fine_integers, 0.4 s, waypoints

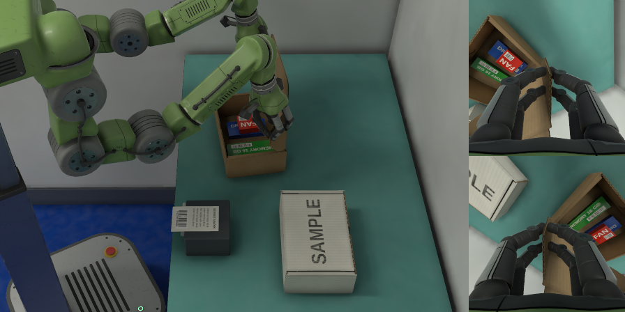R 543 -251 185, 19 -11 -98, -30 94 -17, 0, tips 18 -7 146, 18 7 146, -18 7 146, -18 -7 146. L 647 8 184, 21 -5 -98, 87 47 16, 0, tips 18 6 147, 18 -7 146, -18 -7 146, -18 7 146. Base. Camera -121 -1212 1355, 33 59 -74, 87 -49 0
54348,-25128,18495,-4743,29278,-2109,0,1848,-694,14614,1842,669,14584,-1843,696,14585,-1842,-667,14580,64715,831,18439,15121,25143,987,0,1825,645,14684,1842,-691,14578,-1842,-715,14596,-1842,656,14563,0,0,0

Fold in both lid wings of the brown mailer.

53173,-22618,17921,2005,28793,-2960,0,1847,618,13945,1842,-1101,13621,-1842,-1140,13617,-1842,1109,13626,62102,-142,17864,8743,27067,1373,0,1820,-876,13909,1842,1149,13635,-1842,1205,13618,-1842,-1069,13656,-20,1,0
